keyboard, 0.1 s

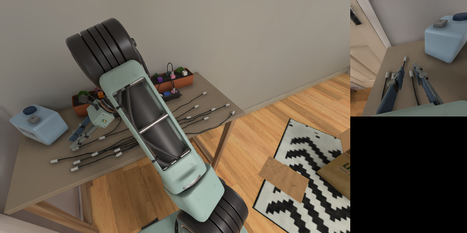R -400 513 369, -70 54 -47, -56 -1 83, 32. Base. Camera 1347, 0 71 70, 100 0 0

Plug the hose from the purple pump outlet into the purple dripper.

-
